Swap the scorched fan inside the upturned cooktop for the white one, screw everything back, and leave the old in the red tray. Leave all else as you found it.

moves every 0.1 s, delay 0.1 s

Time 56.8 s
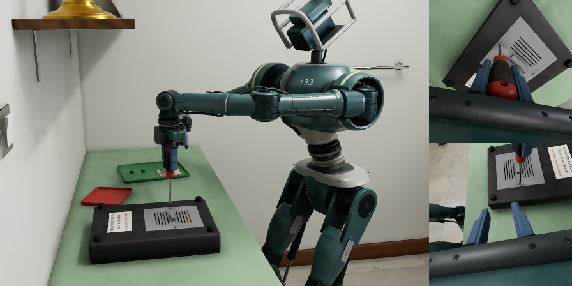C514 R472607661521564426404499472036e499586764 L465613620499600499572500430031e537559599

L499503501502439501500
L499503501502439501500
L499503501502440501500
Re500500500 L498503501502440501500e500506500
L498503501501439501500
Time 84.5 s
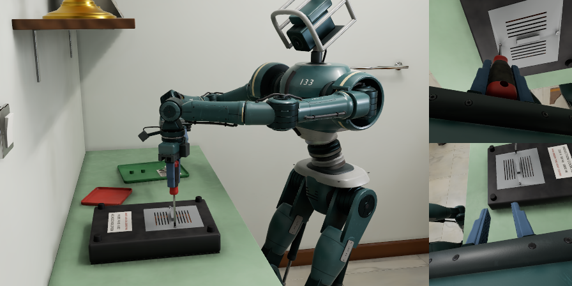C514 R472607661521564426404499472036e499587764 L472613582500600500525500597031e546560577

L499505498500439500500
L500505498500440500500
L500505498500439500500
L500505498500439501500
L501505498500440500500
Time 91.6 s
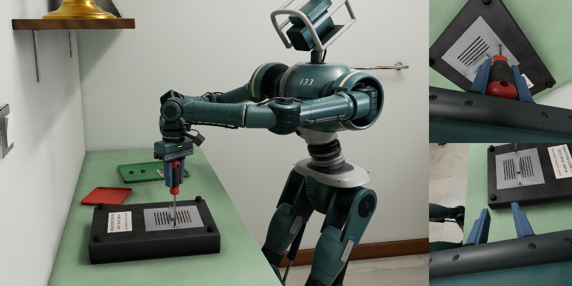C514 R472608661521564426404499472036e499587764 L472613582499600500433499425031e547562576

L499498500500558500500
L499500501500559500500
L499500500499560500500
L499500500499561500500
L499500501499560500500
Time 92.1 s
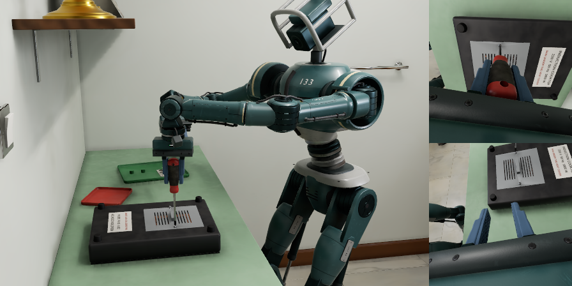C514 R472608661521564426404499472036e499587764 L472611581499600500401499511031e547561576

L499500501500560500500
L499499501500559500500
L499499501500559500500
L500500501499560500500
L500500501499560500500
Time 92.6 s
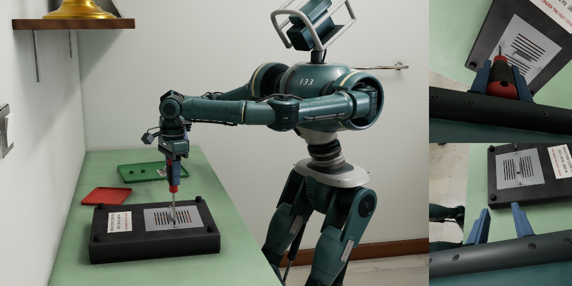C514 R472608661521564426404499472036e499587764 L471611581499600500452499588031e546560577

L500500500499560499500
L500500501499560499500
L501500501500559500500
L501499501500560500500
L501499500500560500500
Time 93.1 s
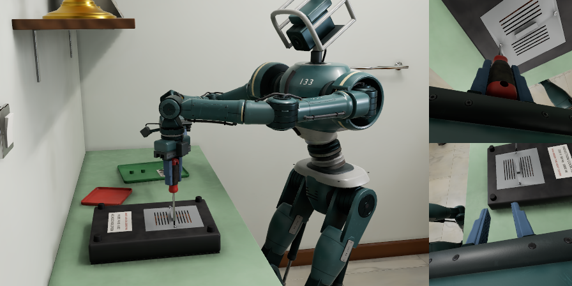C514 R472608661521564426404499472036e499587764 L471612582499600500562501578031e546560577

L501500501499560499500
L501500500499561499500
L501500500500561499500
L501501499500559500500
L501503499500555500500
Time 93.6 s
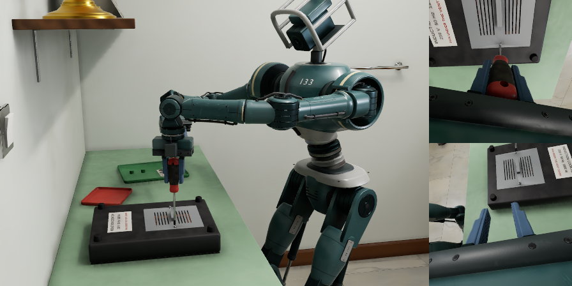C514 R472608661521564426404499472036e499587764 L472611582500600500600500492031e546559577

L501506500499536500500
L500508501500511500500
L500506500500479500500
L499505500500454500500
L499505500500442500500
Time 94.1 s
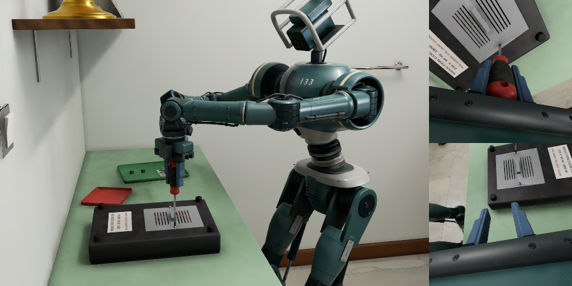C514 R472607661521564426404499472036e499587764 L472613582499600500583500445031e547560576

L499505500501440500500
L499505499501440501500
L498505499500439500500
L498505499500439500500
L498505499500439501500
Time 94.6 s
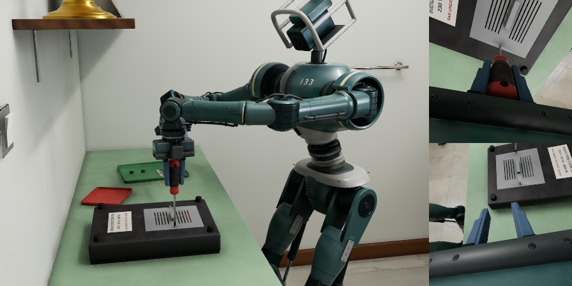C514 R472607661521564426404499472036e499587764 L472613582500600500590500544031e546560577

L499505498500439501500
L499505498500439501500
L499505498500438501500
L499505497500439501500
L499505497500439501500
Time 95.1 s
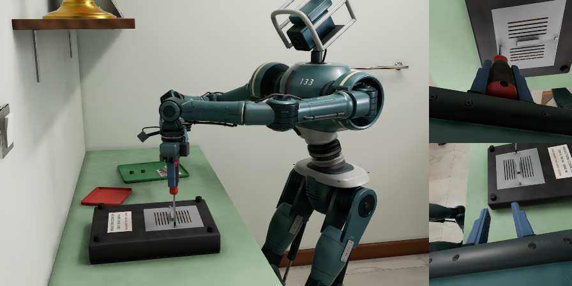C514 R472607661521564426404499472036e499587764 L471613582500600500504500600031e546561577

L500505497499439500500
L500505498499439500500
L500505497499438500500
L501505497500438500500
L501505497500438500500
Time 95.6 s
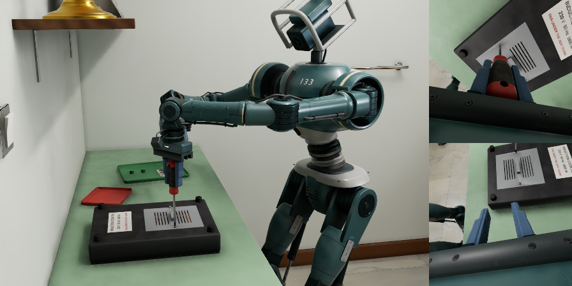C514 R472607661521564426404499472036e499587764 L471613582499600500415499552031e546561577

L501505498499439500500
L501505499499439500500e501508499
L501505499499438500500e501507499
L501505498500442500500
L501505498500463500500
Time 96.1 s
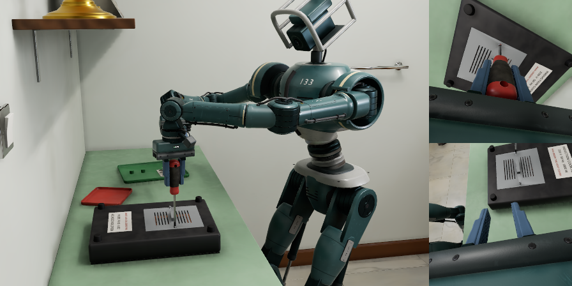C514 R472608661521564426404499472036e499587764 L472613582499600500414499449031e547562576

hold
L500505499499496499500
hold
hold
L501500499
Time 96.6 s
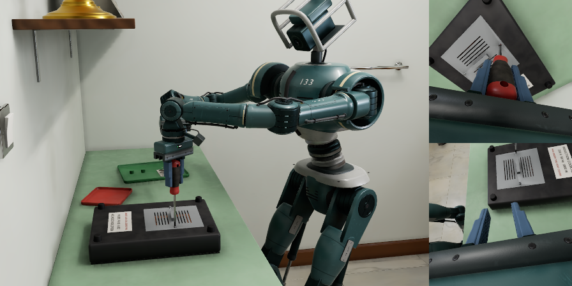C514 R472607661521564426404499472036e499587764 L472613582499600500434499425031e547562576

L500496498499503500500
L500494498499523499500
L500495499499545499500
L499498501499558500500
L499500500500560500500
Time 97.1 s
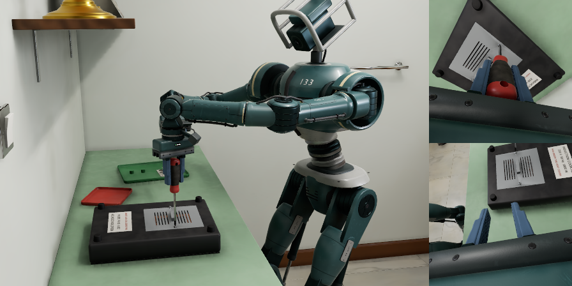C514 R472607661521564426404499472036e499587764 L472611581500600499414499449031e547561576

L499500500500559500500
L499500501500560500500
L499500501499560500500
L500500501499560500500
L500500501499560500500
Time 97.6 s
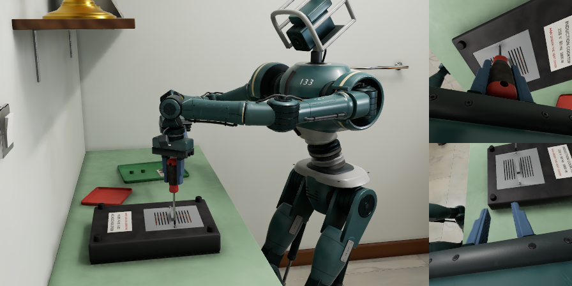C514 R472607661521564426404499472036e499587764 L472611581499600500409499542031e546561577

L500499500500560500500
L500499501500560499500
L500500501499559499500
L500500501499560500500
L500500500500560500500
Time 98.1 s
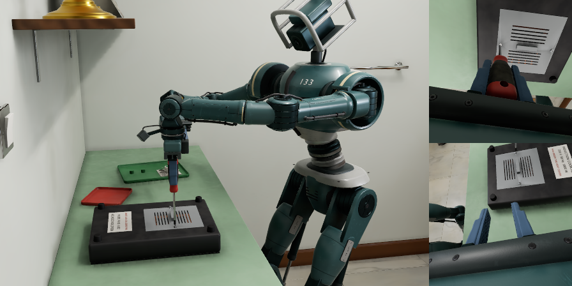C514 R472608661521564426404499472036e499587764 L472611582500600500503500600031e546560577

L501499500500560500500
L501500500500560500500
L501500500499560500500
L500500500499560499500
L500499500499561499500
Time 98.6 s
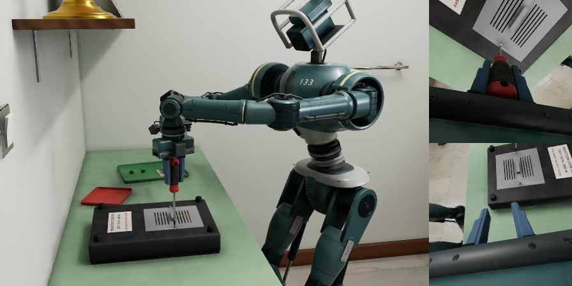C514 R472608661521564426404499472036e499587764 L472611582499600500589501546031e547560576

L501500500500560499500
L501501500500559500500
L501503500500556500500
L501506500500537500500
L500508500500511500500
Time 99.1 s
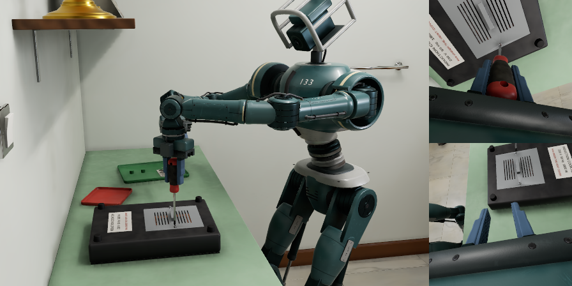C514 R472608661521564426404499472036e499587764 L472612582499600500584500445031e547560576

L500506500500479500500
L499505500500455500500
L499505500500442500500
L499505500500438500500
L499505499500439500500
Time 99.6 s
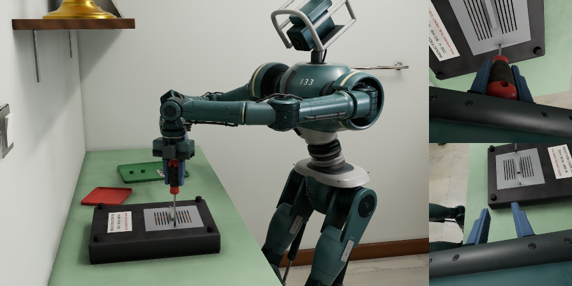C514 R472607661521564426404499472036e499587764 L472613582500600500596500471031e547560576

L499505499500438500500
L499505499500439500500
L499505499500439501500
L499505498500439501500
L499505498500438501500
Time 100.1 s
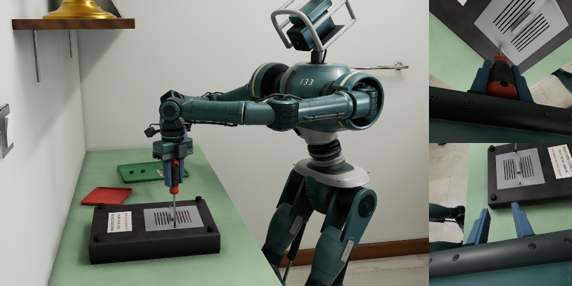C514 R472607661521564426404499472036e499587764 L472613582500600500564500577031e546560577

L499505498500439500500
L499505498500439500500
L499505498500439500500
L500505498500438500500
L500505498499438500500
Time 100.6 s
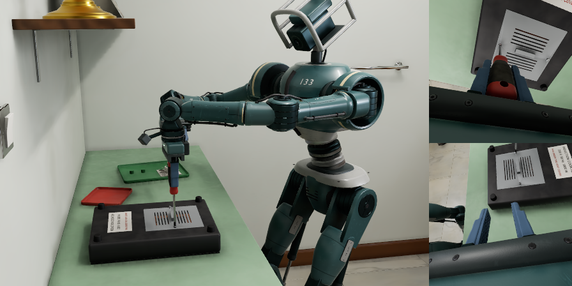C514 R472607661521564426404499472036e499587764 L471613582500600501463499593031e546561577

L500505498499438500500
L500505498500438500500
L501505498500439500500
L501505498500439500500e503508498
L501505498500439500500e502507498
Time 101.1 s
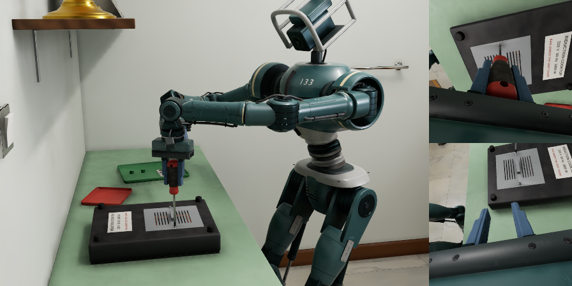C514 R472607661521564426404499472036e499587764 L472613582499600501402499522031e546561577

L501505499500439500500
L501504499500443500500
L500500499500463500500
L500496499500488499500
L500494499499520499500
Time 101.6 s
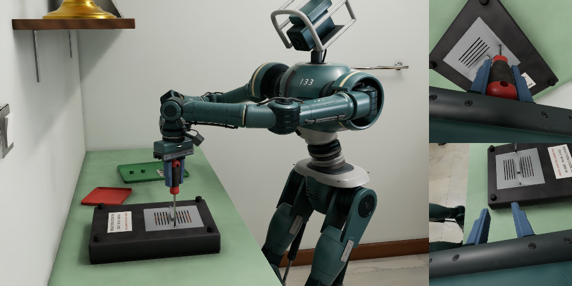C514 R472608661521564426404499472036e499587764 L472613581499600500432499427031e547562576

L500495499498544500500
L499498500499557500500
L499500500500560500500
L499500501500561500500
L500500500499560500500
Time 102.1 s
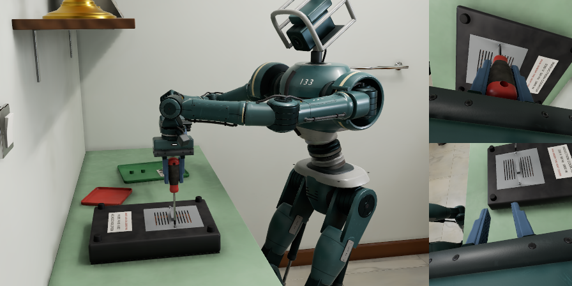C514 R472607661521564426404499472036e499587764 L472611581499600500401499489031e546561577

L500499500499559500500
L499500501499559500500
L499500501500559499500
L500500501500560499500
L500499501500560500500
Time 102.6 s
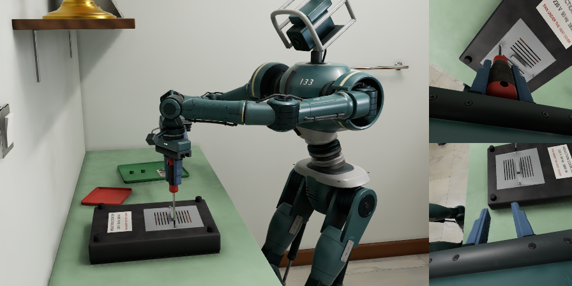C514 R472608661521564426404499472036e499587764 L471611581499600500443500582031e546560577

L500499500499560500500
L500500500499560500500
L500500501500560500500
L501500501500560500500
L501500500499559500500
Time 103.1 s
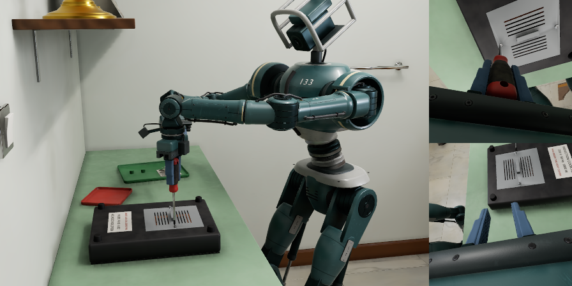C514 R472608661521564426404499472036e499587764 L471611582499600500545500589031e546560577

L501500500499560499500
L501499500500560499500
L501499501500560499500
L501500500500560500500
L500500500499560500500
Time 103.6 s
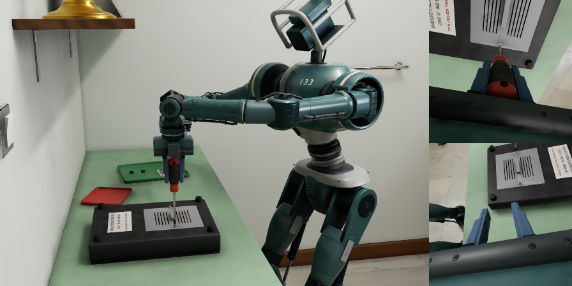C514 R472608661521564426404499472036e499587764 L472611582500600500600500504031e547559576

L500500499499556500500
L500500500500536500500
L501500500500515500500
hold
hold
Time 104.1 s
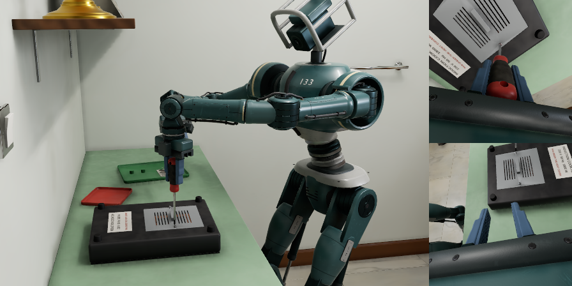C514 R472608661521564426404499472036e499587764 L472611582499600500576501435031e547559576

L500502500
L500505500
L501507500
L500506500500496500500
L500505500500476500500
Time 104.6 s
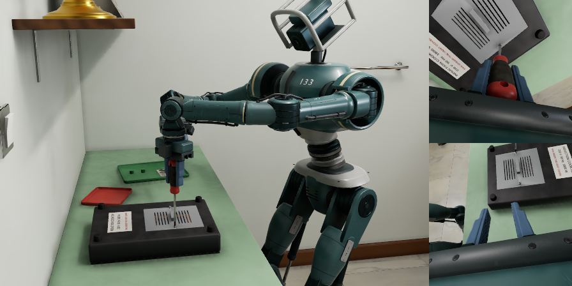C514 R472608661521564426404499472036e499587764 L472613582499600500576500435031e547560576

L500505500501455500500
L499505500501442500500
L499505500501440500500
L499505500500440500500
L499505500500439500500
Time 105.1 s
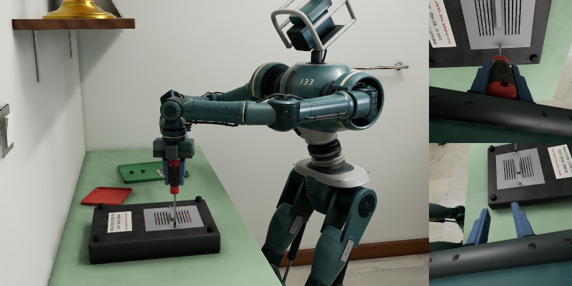C514 R472607661521564426404499472036e499587764 L472613582499600500600501503031e547560576

L499505499500439500500
L499505499501440500500
L499505499500439501500
L499505499500438500500
L499505498500440500500
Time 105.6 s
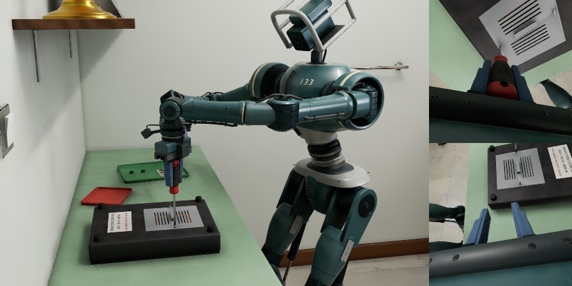C514 R472607661521564426404499472036e499587764 L472613582499600500545500589031e546561577

L499505498500439500500
L500505498500440501500
L500505498500439501500
L500505498500439500500
L500505498500440500500e500508500
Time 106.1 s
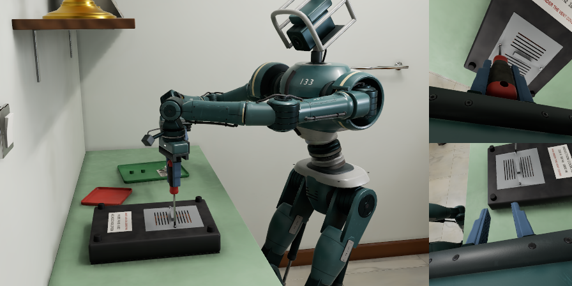C514 R472607661521564426404499472036e499587764 L472613582499600500453499588031e547561576

L500505498500439500500e501506499
L501505498500438500500e500504499
L501505498500439500500
L501505499500439500500
L501505499500439500500
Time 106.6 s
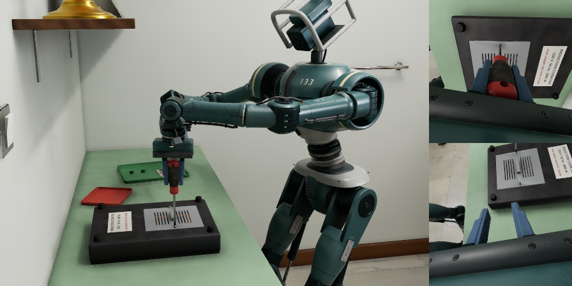C514 R472607661521564426404499472036e499587764 L472613582499600500400499491031e547562576

L501504499500444499500
L501500499500462499500
L501496499500489499500
L500494499499521499500
L500495499499545500500
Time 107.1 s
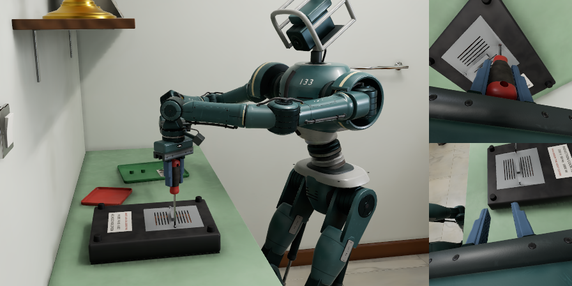C514 R472608661521564426404499472036e499587764 L472612581499600500433499426031e547562576

L499498501499557500500
L499500500500559500500
L499500501500560500500
L499500501499561500500
L499499500499560500500
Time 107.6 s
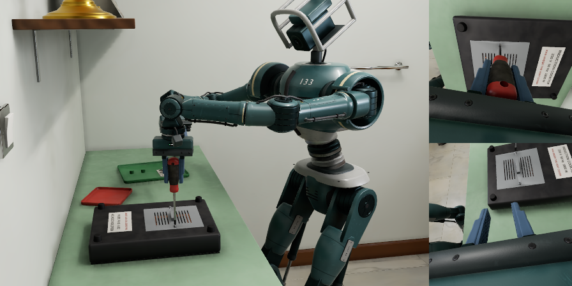C514 R472608661521564426404499472036e499587764 L472611581499600500401499510031e547561576

L499499501499560499500
L500500501500559500500
L500500501500560500500
L501500500500560500500
L500500501499560500500
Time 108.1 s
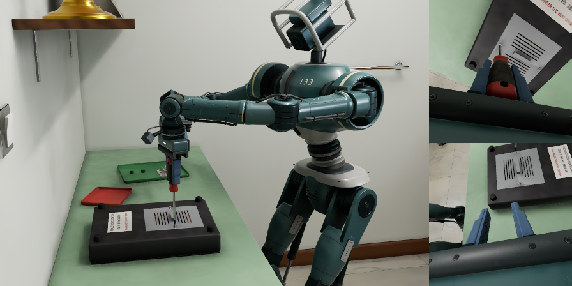C514 R472608661521564426404499472036e499587764 L472611582499600500461500592031e547560576

L500500501499559500500
L500500500499560500500
L501499500499560499500
L501499500500561499500
L501499501500561499500
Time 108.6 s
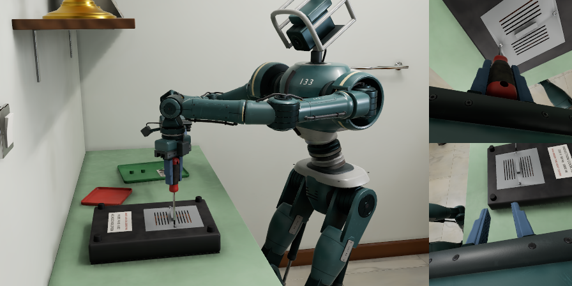C514 R472608661521564426404499472036e499587764 L472611582499600500553501585031e547560576

L501500500500559500500
L501500500500559500500
L501500500500560500500
L500501500499561500500
L500503499499556500500
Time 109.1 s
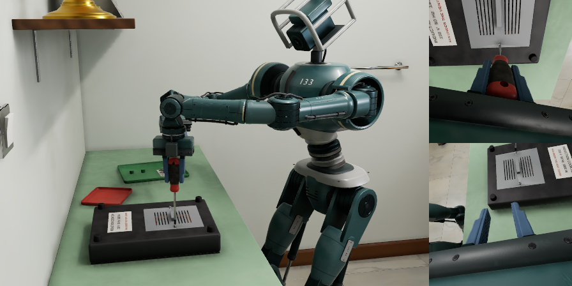C514 R472608661521564426404499472036e499587764 L472611582500600500598500483031e547560576

L501506499499536499500
L501508500500510499500
L500506500500478500500
L500505500500454500500
L500505500500443500500
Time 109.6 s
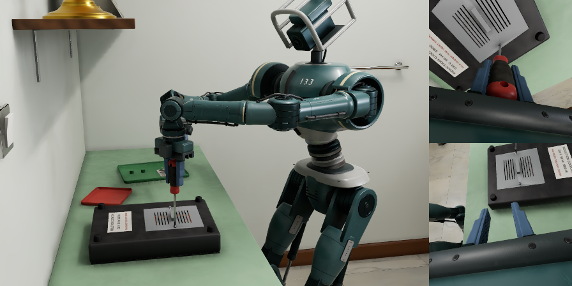C514 R472607661521564426404499472036e499587764 L472613582499600500584500445031e547560576

L499505500501440500500
L499505500501439500500
L499505500500439500500
L499505500500439500500
L499505499500438500500
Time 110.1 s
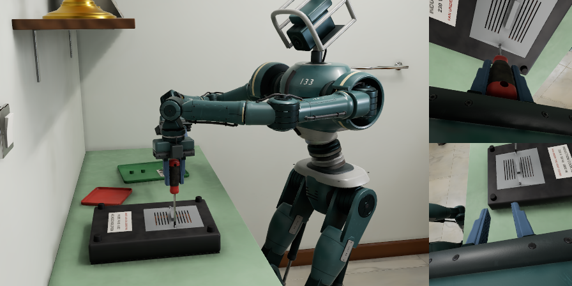C514 R472607661521564426404499472036e499587764 L472613582500600500590500543031e546560577

L499505498500438501500
L499505498500439501500
L499505498500439501500
L499505498500439500500
L499505498500438500500
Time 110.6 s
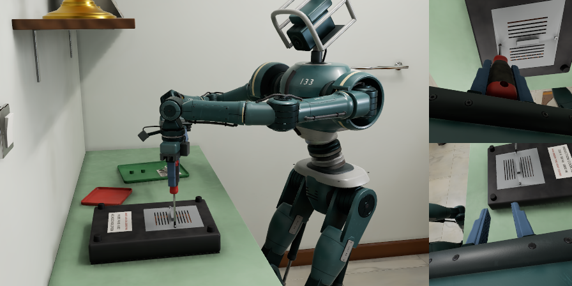C514 R472607661521564426404499472036e499587764 L472613582499600500505500600031e546561577

L500505498500438500500
L500505498500438500500e502506499
L501505498500438500500e502506498
L501505498500439500500e502505498
L501505498500439500500e500505499
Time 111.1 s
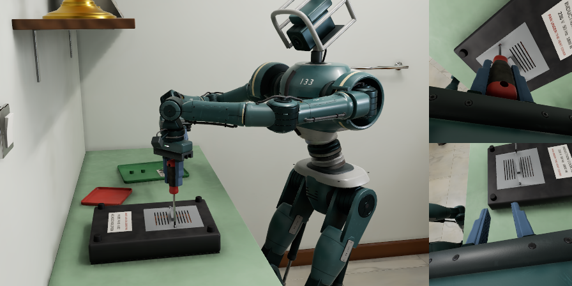C514 R472607661521564426404499472036e499587764 L471613582499600500415499552031e546562577

L501505498500439500500
L501505499500438500500
L501505499500439499500
L501505499500442499500
L501505499500463499500
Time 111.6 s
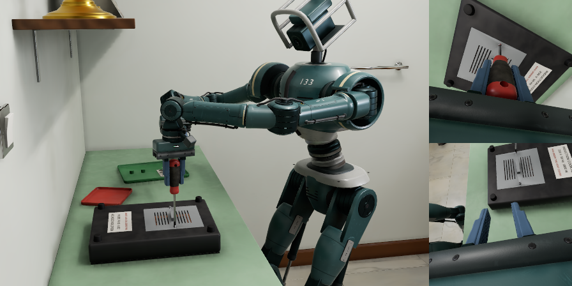C514 R472607661521564426404499472036e499587764 L472613581499600500414499450031e547563576

L501505499500485500500
hold
hold
R498503496501501500500 L500500499499499499500
R495507492502503500500 L500494499
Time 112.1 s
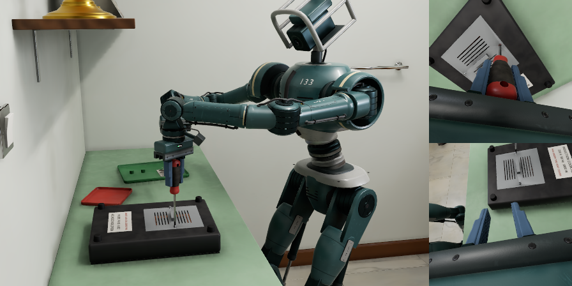C514 R472607661521564426404499472036e499587764 L472613581499600500434499425031e547563576

R489514485503506500500 L501489499
R484520480504508500500 L501487499
R480525474505510500500 L502491499500501501500
R478528472506511501500 L504494496500502503500
R479526473506510501500 L509493489499502506500
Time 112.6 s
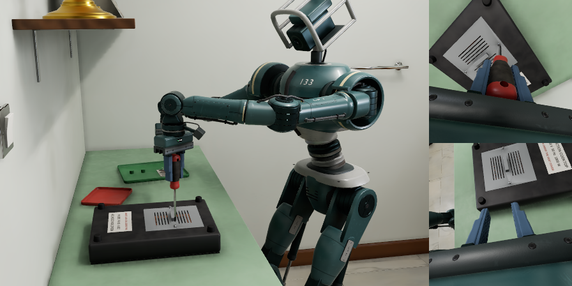C514 R466615653513569428402501483036e495592756 L472608581499600499434499425031e547561576

R482522476505509501500 L513490483499504509500
R487516483503507501500 L517486479498505512500
R492511490502505501500 L521484476498506514500
L523483474497507515500
R499501499 L524483473497508515500
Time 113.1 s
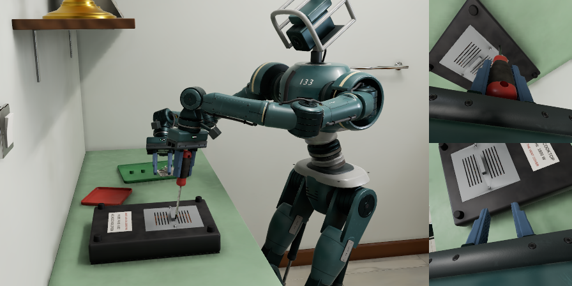C514 R458625642503574433400501496036e492597744 L478603573484599497431486429031e562561559

R500500500500500500500 L524487472497508516500
L525491471497508517500
L525497472497507516500
L524499473497507516500
R500500500 L522502475497507515500
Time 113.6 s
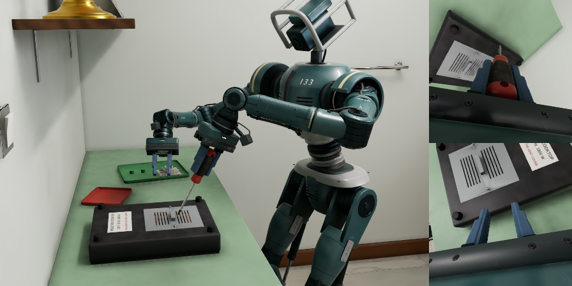C514 R457626642502574433400500497036e492597744 L491597559455589496430462440031e589565544

L522504476497507515500
L520504478498506513500
L517503482498505511500
L511502488499503507500
L506501493499502504500
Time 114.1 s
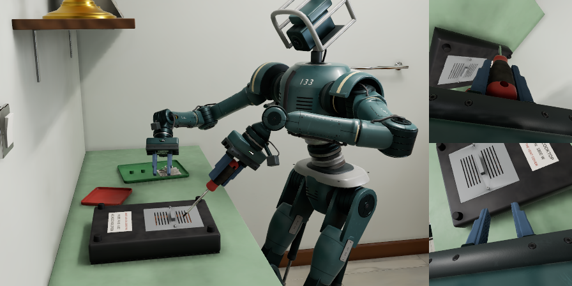C514 R457626642502574433400500497036e492597744 L503598545432573498436440452031e614569541

L502500497
hold
hold
B501502503
B504509512
